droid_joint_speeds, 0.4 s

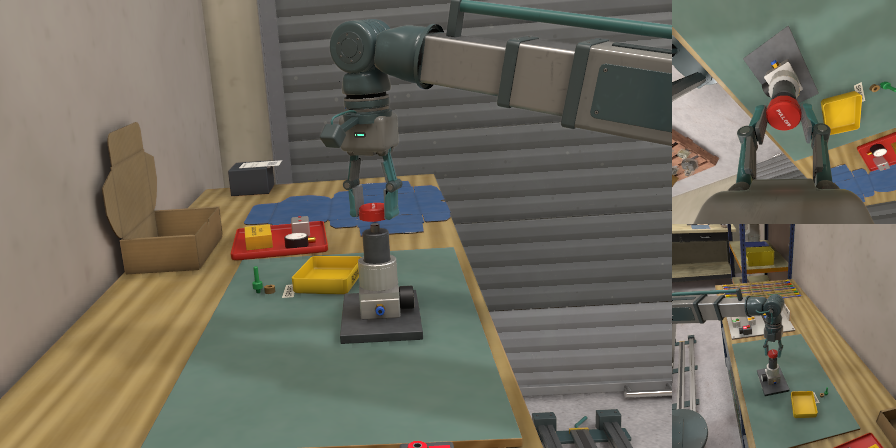R joints 29 101 62 93 0 -101 89, 578 -292 186, 0 0 -100, 89 -47 0, 43. Torso joints 668. Camera 557 742 447, 7 -96 -26, -100 -5 -8

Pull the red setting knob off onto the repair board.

[-0.05, 0.06, 0.036, 0.035, 0.00, -0.06, 0.05, 0.66, 0.000]
